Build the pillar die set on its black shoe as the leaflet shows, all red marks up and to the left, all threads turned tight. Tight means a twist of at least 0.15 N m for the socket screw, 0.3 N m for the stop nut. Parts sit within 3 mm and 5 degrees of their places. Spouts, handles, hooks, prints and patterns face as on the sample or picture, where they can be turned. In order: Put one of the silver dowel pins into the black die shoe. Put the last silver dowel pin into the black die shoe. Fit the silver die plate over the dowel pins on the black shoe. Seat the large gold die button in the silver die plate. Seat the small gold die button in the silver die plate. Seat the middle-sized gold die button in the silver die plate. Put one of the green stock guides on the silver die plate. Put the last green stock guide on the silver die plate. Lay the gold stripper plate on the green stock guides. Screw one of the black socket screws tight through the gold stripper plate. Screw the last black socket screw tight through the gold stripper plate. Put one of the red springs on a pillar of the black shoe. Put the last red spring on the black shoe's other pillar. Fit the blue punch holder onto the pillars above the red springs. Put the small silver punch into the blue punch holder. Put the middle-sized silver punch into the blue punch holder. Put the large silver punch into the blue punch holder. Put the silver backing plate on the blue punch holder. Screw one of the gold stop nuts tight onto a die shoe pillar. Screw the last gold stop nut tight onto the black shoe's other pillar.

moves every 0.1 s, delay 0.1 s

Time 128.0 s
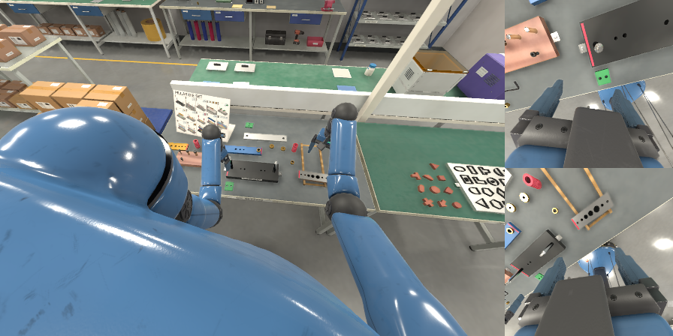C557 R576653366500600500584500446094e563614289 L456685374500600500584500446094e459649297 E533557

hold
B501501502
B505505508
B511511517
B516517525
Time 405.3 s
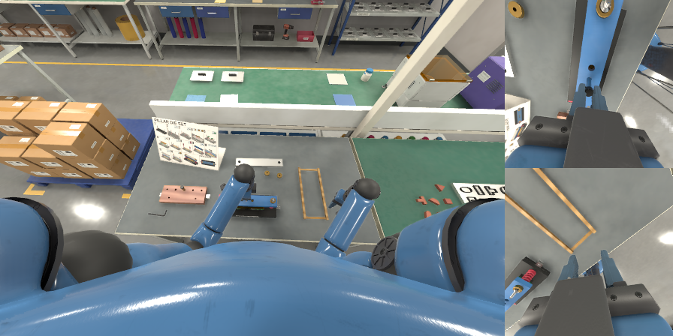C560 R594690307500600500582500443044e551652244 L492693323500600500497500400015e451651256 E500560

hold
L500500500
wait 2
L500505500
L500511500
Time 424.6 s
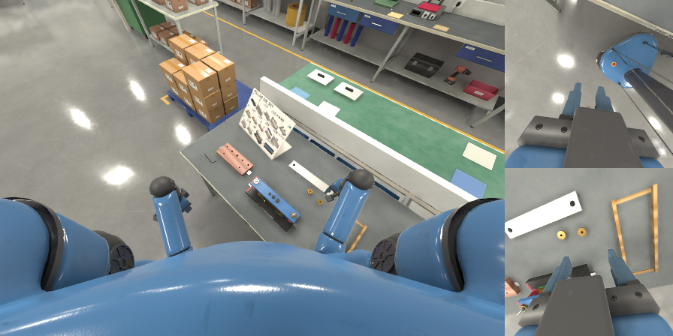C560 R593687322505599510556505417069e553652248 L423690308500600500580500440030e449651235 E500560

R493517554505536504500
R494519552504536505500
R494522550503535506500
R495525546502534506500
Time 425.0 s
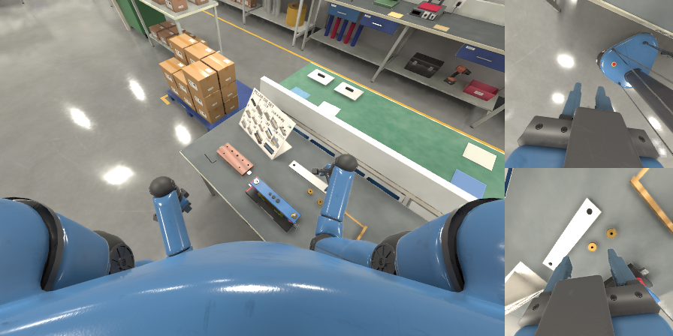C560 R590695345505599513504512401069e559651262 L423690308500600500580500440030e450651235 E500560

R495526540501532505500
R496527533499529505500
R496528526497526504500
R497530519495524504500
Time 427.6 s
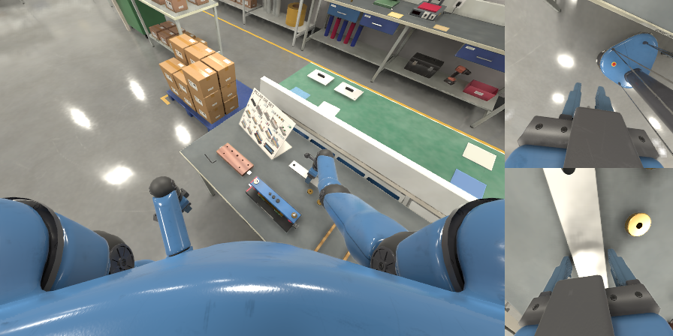C560 R588731367500600500431500428069e568634300 L423690308500600500580500440030e450651235 E500560

hold
R500499500500500500460
R500499500500500500490
R500499500500500500490
R500499500500500500490
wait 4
R500492499
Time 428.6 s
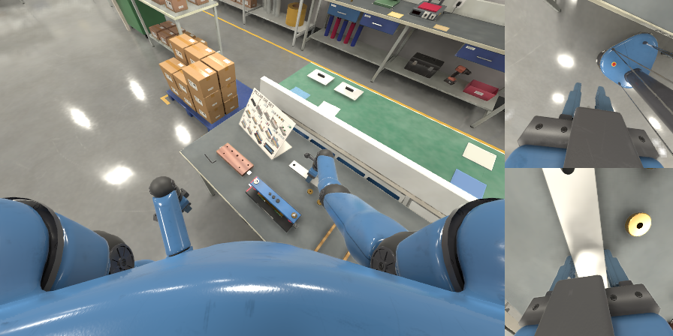C560 R588731367500600500431500428055e568634300 L423690308500600500580500440030e449651235 E500560

R499484499
R497475499
R494466497
R488463492
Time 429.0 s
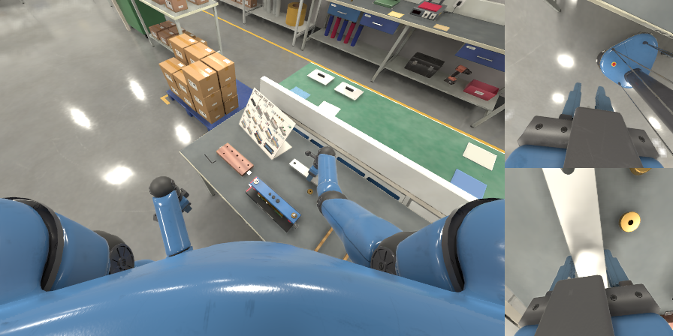C560 R587723366500600500431500428055e566637295 L423690308500600500580500440030e449651235 E500560

R482465488
R476468484
R471471481
R465473476
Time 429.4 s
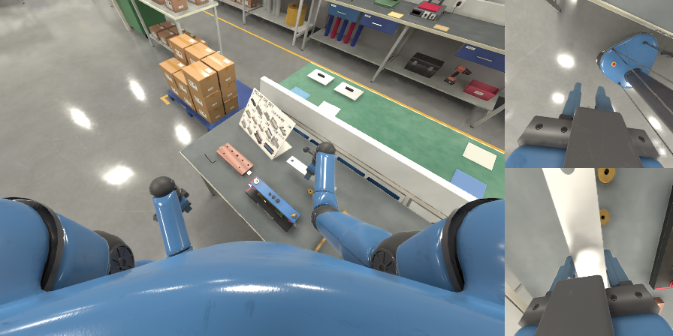C560 R578708361500600500431500428055e562644284 L423690308500600500580500440030e449651235 E500560

R460475473
R456478471500501500500
R455481470
R454483469
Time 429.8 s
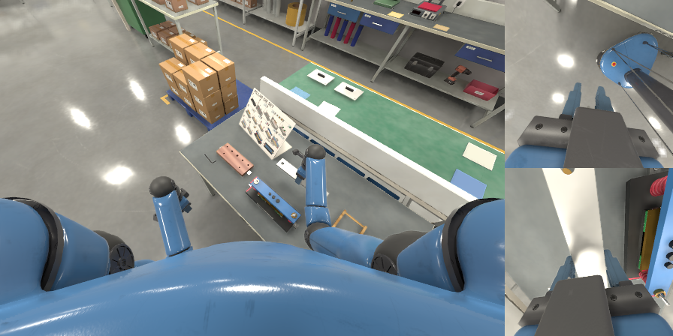C560 R558697347501600500430501429055e554650267 L423690308500600500580500440030e449651235 E500560

R454484470
R453485470
R454487470
R458492472
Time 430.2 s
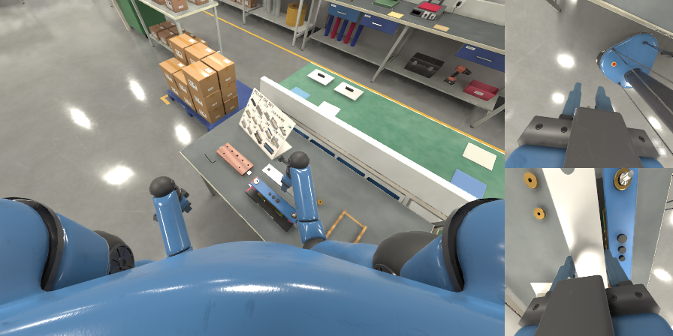C560 R538691333501600500430501429055e551651257 L423690308500600500580500440030e449651235 E500560

R464496477
R476501484
R488504492
R495503498
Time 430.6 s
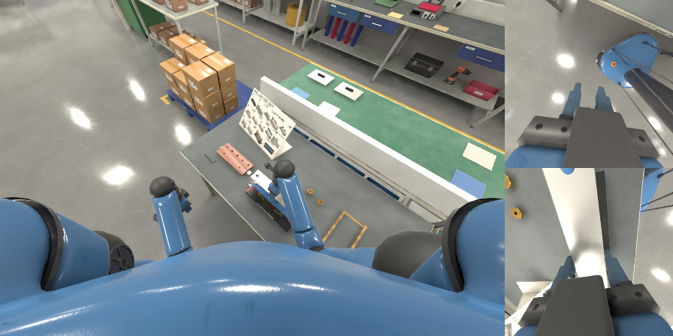C560 R527691326501600500430500428055e552652253 L423690308500600500580500440030e450651235 E500560

R499500500
hold
R500499500500501500500
hold
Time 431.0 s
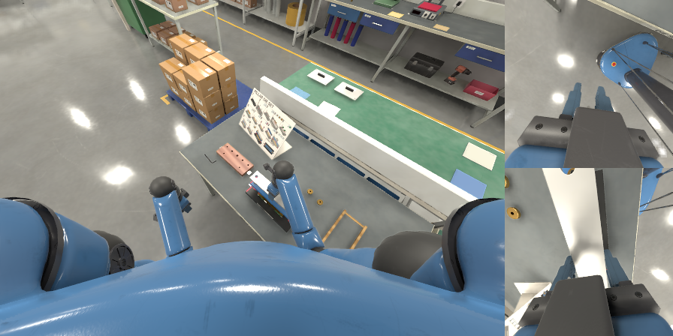C560 R527692326500600500430500429055e551652252 L423690308500600500580500440030e449651235 E500560

hold
hold
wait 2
R500503499
R500508498
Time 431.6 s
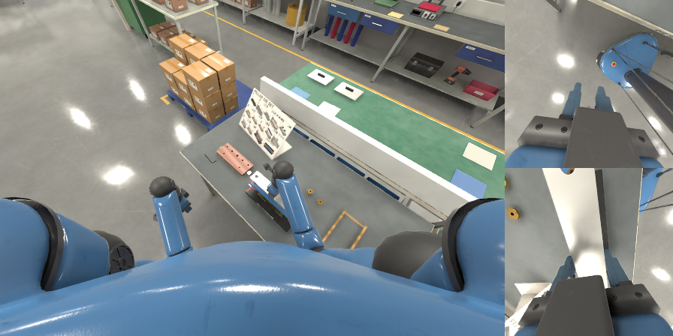C560 R527692326500600500429500429055e551652252 L423690308500600500580500440030e449651235 E500560

R500511498501500501500
R500510498
R501507498
R500503500
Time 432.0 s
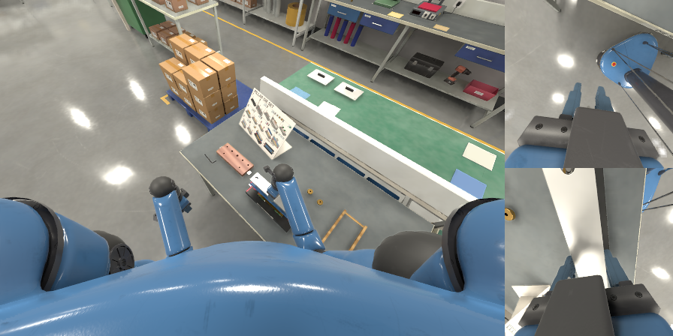C560 R527698325499600501429500429055e552652250 L423690308500600500580500440030e450651235 E500560

R500502500
R500503500
R500503499
R500502499
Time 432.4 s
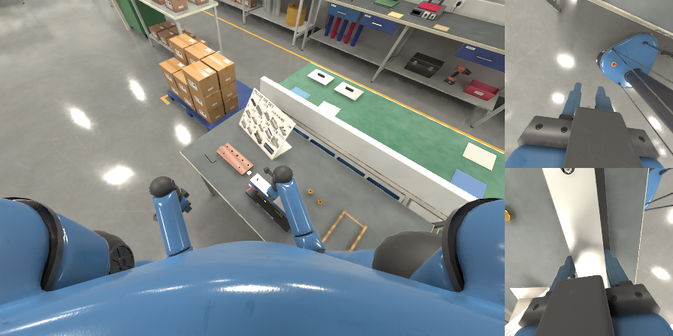C560 R527700325499600501429500429055e552652249 L423690308500600500580500440030e450651235 E500560

hold
R500499500
hold
hold
R500501499
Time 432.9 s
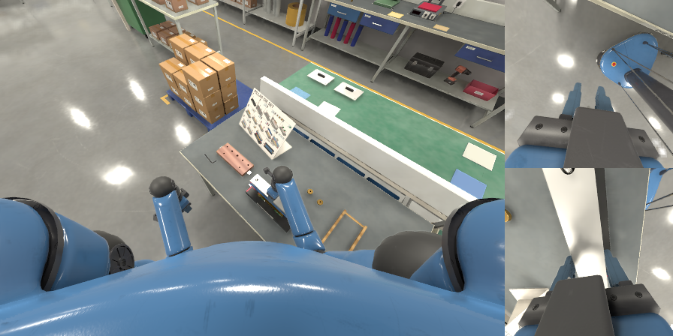C560 R527700325500600500429500429055e552652250 L423690308500600500580500440030e450651235 E500560

R500503499
R500505499
R501505499
hold
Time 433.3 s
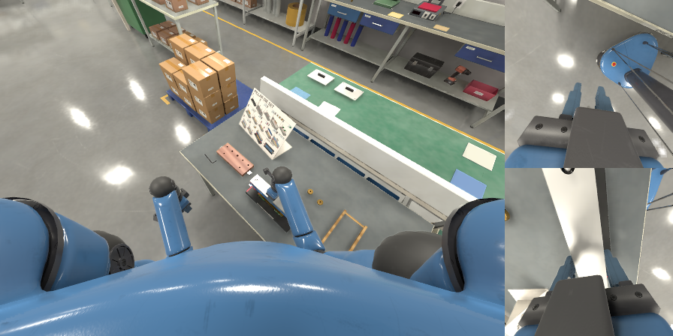C560 R527702325499600501430500429055e552652250 L423690308500600500580500440030e450651235 E500560

hold
R501500498
hold
hold
R501501498500500500513
R501500498
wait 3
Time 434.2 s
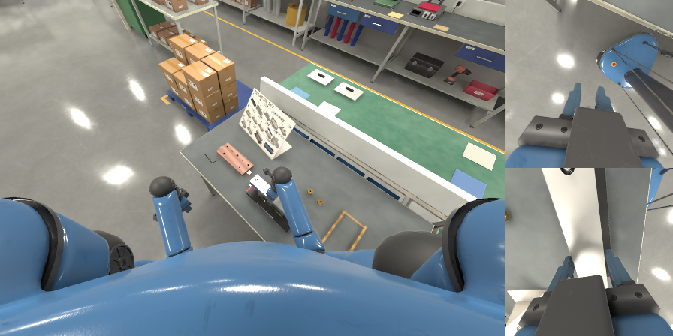C560 R527702325500600500430500429068e552652249 L423690308500600500580500440030e450651235 E500560

hold
hold
R500500501
hold
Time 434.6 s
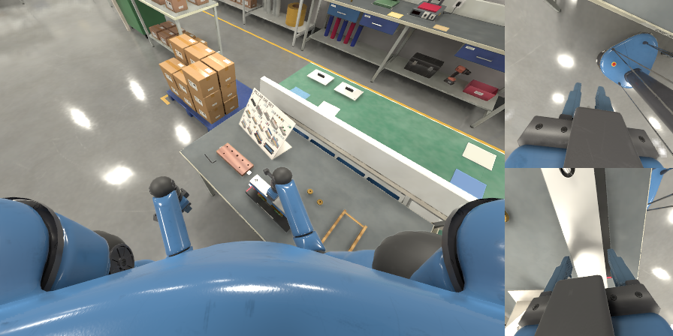C560 R527702325499600501429500429068e552652249 L423690308500600500580500440030e450651235 E500560

hold
hold
R500492499
R500485500500499500477
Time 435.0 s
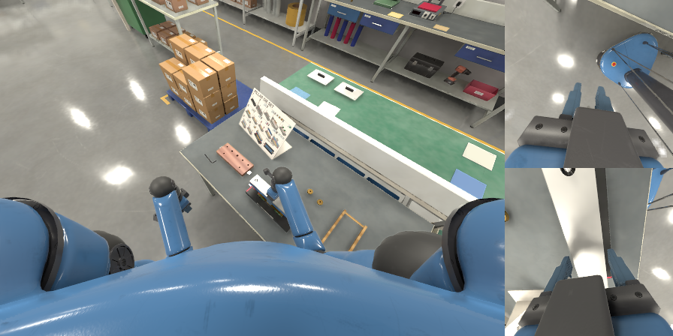C560 R527702325499600500429500429068e552652250 L423690308500600500580500440030e450651235 E500560

R501481501500495500500
R505481501500489500500
R514485504500480500500
R523491507500472500500
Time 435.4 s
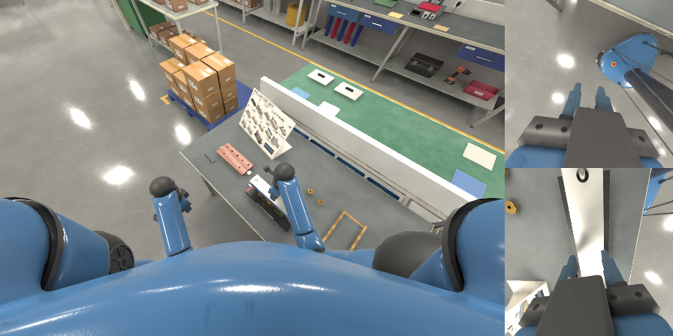C560 R529694326499600501439500421045e552652250 L423690308500600500580500440030e450651235 E500560

R530497510500465499500
R535503512500460499500
R537508512500458499500
R537510512500458499500
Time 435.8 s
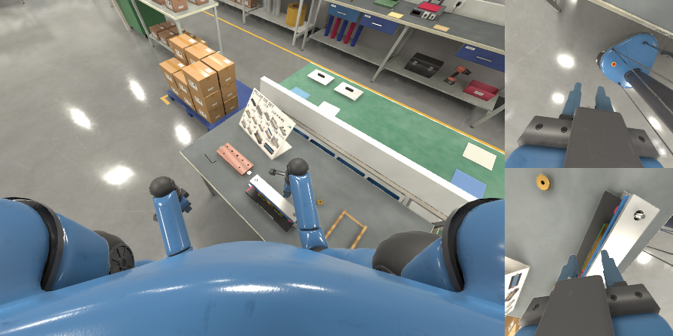C560 R544694331499600500498500400045e552652253 L423690308500600500580500440030e450651235 E500560

R536511512500458500500
R536511512500458500500
R536513512501458499500
R535515511501458499500
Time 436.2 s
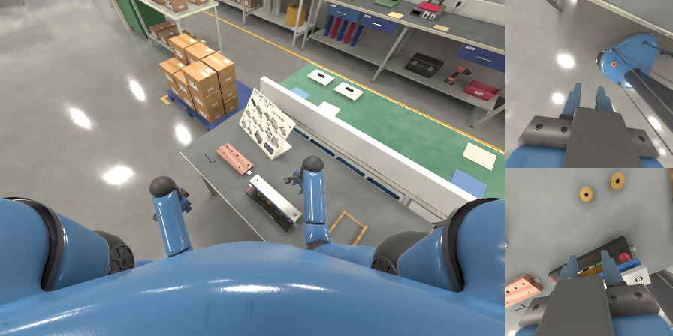C560 R559699336499600500551501414045e554651256 L423690308500600500580500440030e450651235 E500560

R534516511500458499500
R533518511500458499500
R531521511500457499500
R528524509500458499500
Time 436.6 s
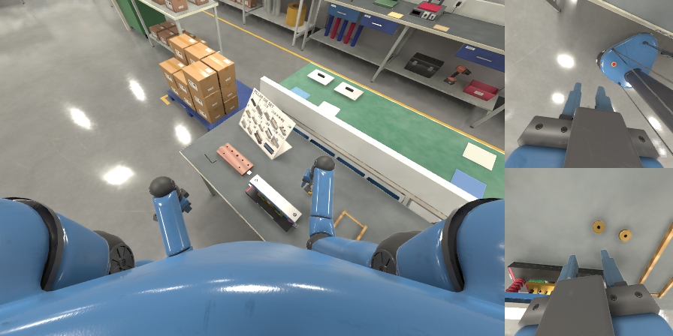C560 R573707341499600500592500462045e556651262 L423690308500600500580500440030e450651235 E500560

R522526507501461500500
R515526505501465500500
R508520503500475499500
R503513501500485499500
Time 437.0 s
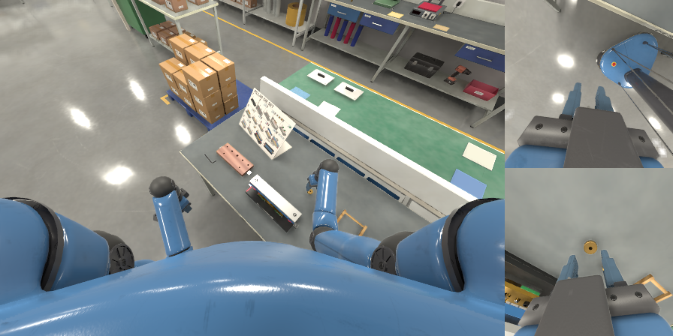C560 R582718344499600500599501517045e559649268 L423690308500600500580500440030e449651235 E500560

R501505500500493500500
R500501500
hold
hold
hold
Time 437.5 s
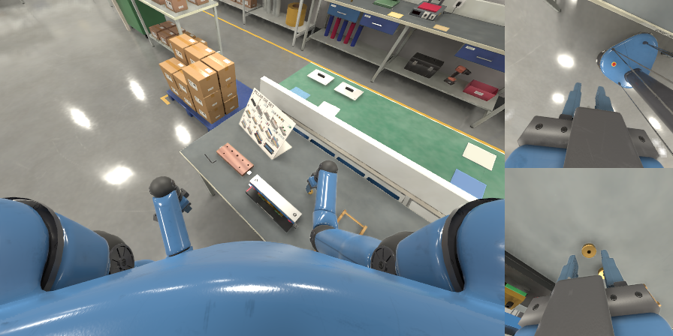C560 R583721344500600500597500526045e560649269 L423690308500600500580500440030e449651235 E500560

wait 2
R500505499
R500511499
R500516500
R500518500
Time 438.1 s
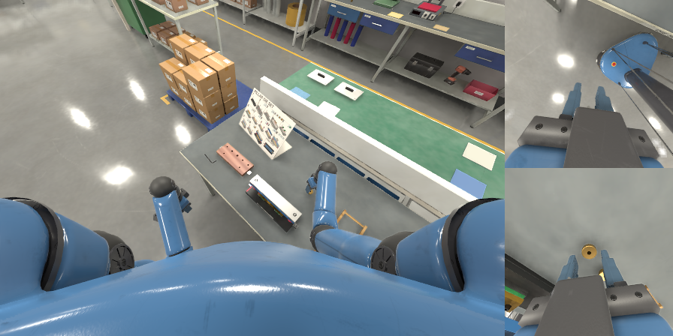C560 R583724344500600500597500526045e560649270 L423690308500600500580500440030e450651235 E500560

R500516500
R500512500501499499500
R500506500
R500501499500500500500
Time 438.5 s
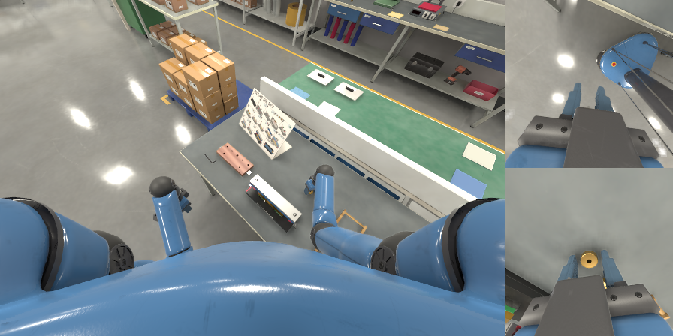C560 R583731344500600500596500527045e560649270 L423690308500600500580500440030e449651235 E500560

hold
R500500500500500500460
R500500500500500500460
R500500500500500500460
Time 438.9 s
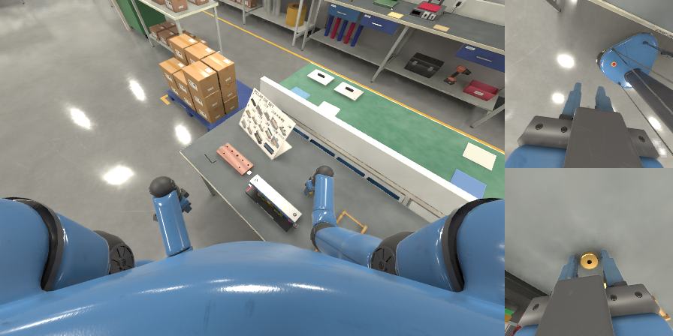C560 R583731344500600500596500526044e560649271 L423690308500600500580500440030e450651235 E500560

R500500500500500500460
R500500500500500500468
hold
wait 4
R500493500
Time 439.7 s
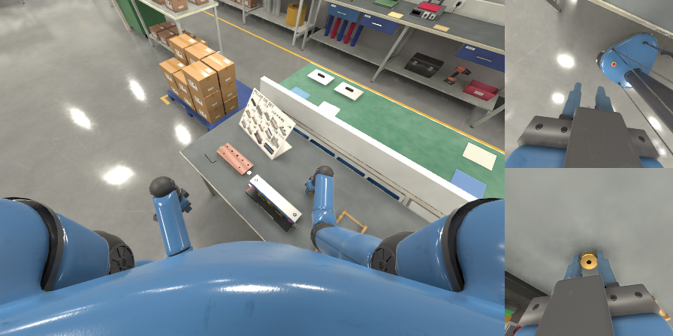C560 R583731344500600500596500526031e560649271 L423690308500600500580500440030e450651235 E500560

R500485500500498500500
R498478500500489500500
R495474500500479500500
R488470500500470500500
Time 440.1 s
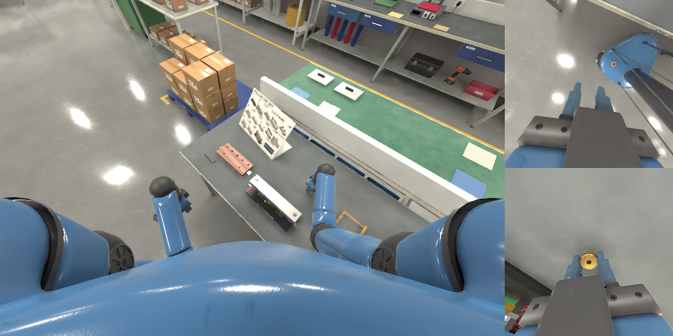C560 R582725344500600500594500533031e560649269 L423690308500600500580500440030e449651235 E500560

R481468501500465500500
R474470502499462500500
R469473502499461500500
R465476502500460500500
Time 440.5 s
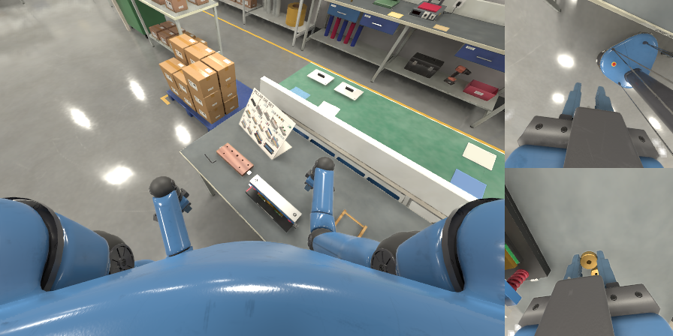C560 R573710345501600500560500580031e556650266 L423690308500600500580500440030e449651235 E500560

R462479502500459501500
R461482502499458501500
R460484503500458500500
R458486503500459500500
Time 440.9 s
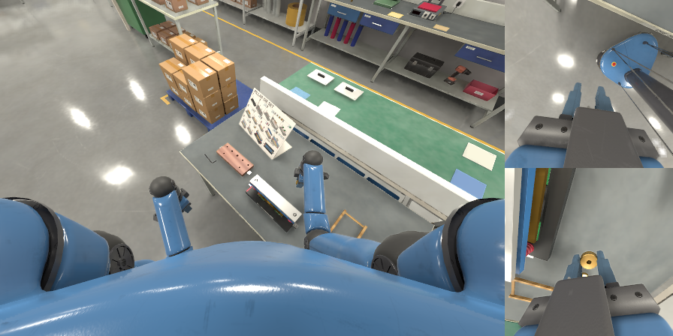C560 R556701345501600500500500600031e553650266 L423690308500600500580500440030e450651235 E500560

R458487502500459501500
R458488503500458501500
R458489503500458500500
R458489502500459500500
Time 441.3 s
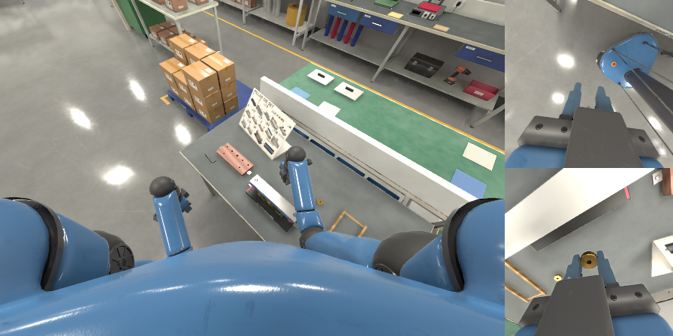C560 R539696346500600500447500585031e550649268 L423690308500600500580500440030e450651235 E500560

R458489502500459501500
R457491503499458501500
R457492503499459500500
R460495502500462500500
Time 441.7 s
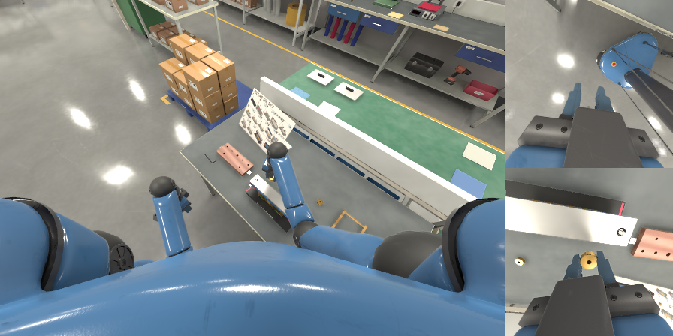C560 R520692347500600500407500536031e545648273 L423690308500600500580500440030e450651235 E500560

R465498502500466501500
R475501501500474501500
R487504500500484500500
R495503500500493500500
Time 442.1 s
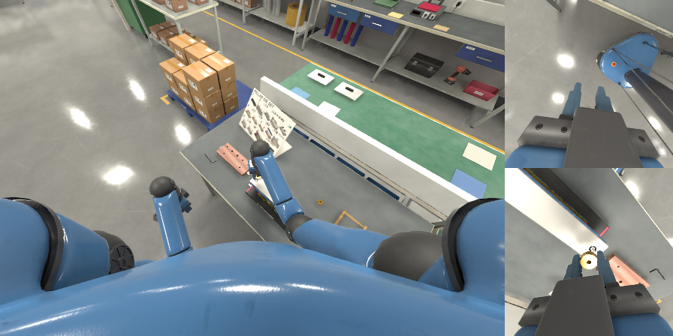C560 R505691348500600500401500485031e539646277 L423690308500600500580500440030e450651235 E500560

hold
R500500500
hold
hold
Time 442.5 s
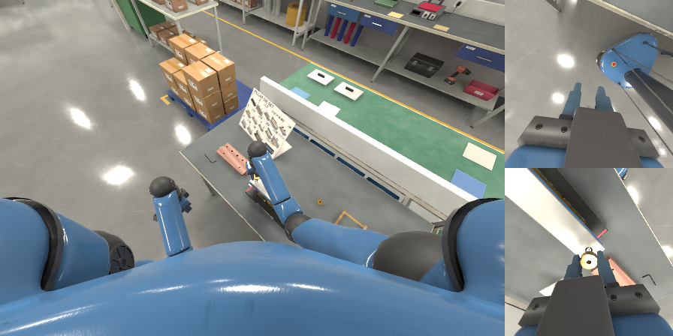C560 R504692348500600500402500479031e538645277 L423690308500600500580500440030e449651235 E500560

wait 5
R501500499
hold
hold
hold
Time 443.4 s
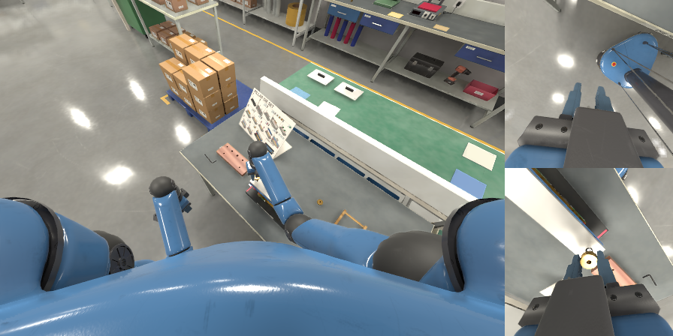C560 R504692348500600500402500479031e538646277 L423690308500600500580500440030e450651235 E500560

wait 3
R500503501
R500507501
R500506500
R500504500501500501500
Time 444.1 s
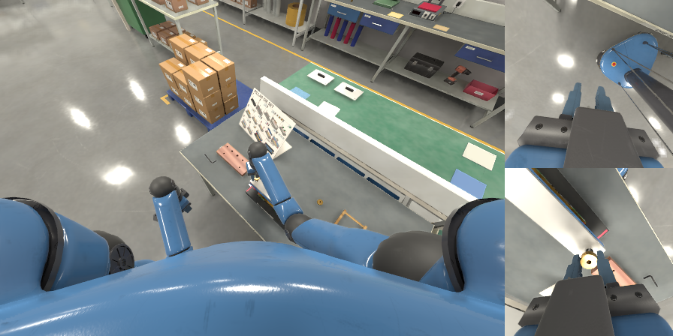C560 R504694348501600500402500479031e538646277 L423690308500600500580500440030e450651235 E500560

R500503500
R500503499500500500500
R500503500
R500503500
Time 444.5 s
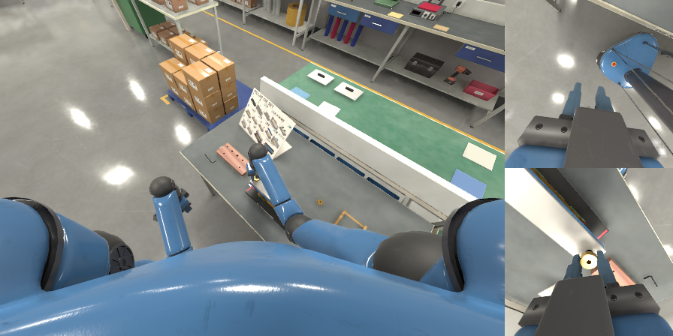C560 R504696348500600500402500479031e539646277 L423690308500600500580500440030e450651235 E500560

hold
R500500500
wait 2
R500502499
R500504499
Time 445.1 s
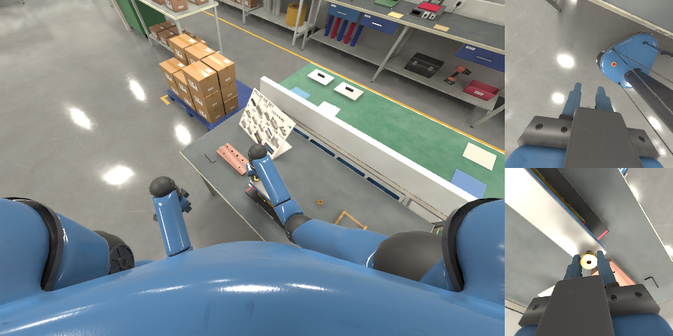C560 R504696348500600500402500479031e539646277 L423690308500600500580500440030e450651235 E500560

R500504500
R500503500
hold
hold
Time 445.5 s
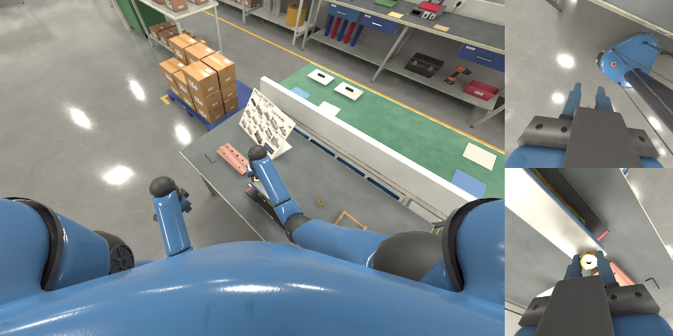C560 R504698348500600500402500479031e539646277 L423690308500600500580500440030e450651235 E500560

hold
R501500499500515500500
R501500499500531500500
R501500499500543500500
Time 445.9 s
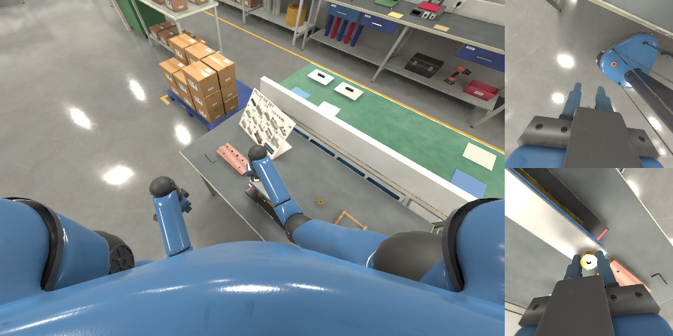C560 R504698348500600500400500495031e539646277 L423690308500600500580500440030e450651235 E500560

R501500499500553500500
R500500499500557500500
R500500499500557500500
R500500499500557500500
